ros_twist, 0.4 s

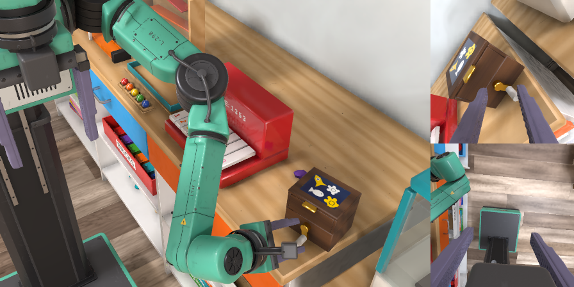R 416 6 409, 0 0 -100, 0 -100 0, 80. L 487 368 68, -13 86 -49, 71 -26 -65, 41. Camera 874 -74 766, -64 43 -64, 55 83 1

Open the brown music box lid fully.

right_twist: {linear: {x: 0.000, y: 0.001, z: 0.000}, angular: {x: 0.00, y: 0.00, z: 0.00}}
right_gripper: {position: 0.080}
left_twist: {linear: {x: -0.014, y: 0.012, z: 0.048}, angular: {x: 0.04, y: -1.08, z: 0.76}}
left_gripper: {position: 0.041}
